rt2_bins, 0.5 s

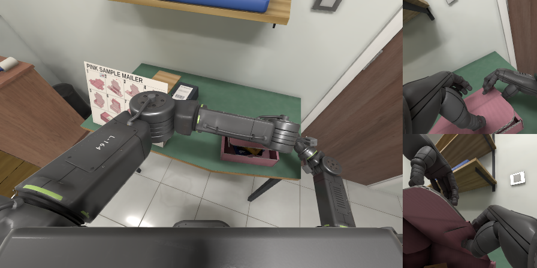R 468 -292 913, 44 78 -44, 72 -2 69, 2, tips 11 27 103, 18 40 105, 5 43 104, -11 43 102, -25 42 92. L 423 -250 977, 4 -24 -97, -99 13 -8, 55, tips 14 -7 105, 18 -75 106, 3 -75 105, -10 -75 102, -23 -74 92. Base. Head 0 56. Camera 124 -2 1438, 55 0 -83, 0 -100 0

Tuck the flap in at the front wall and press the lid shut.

0 128 128 128 128 128 128 253 128 128 128 129 132 131 128 126 127 128 128 128 129 128 128 129 128 100 124 103 128 64 127 129 128 128 128 128 128 128 128 128 128 128 128 128 128 128 128 128 128 128
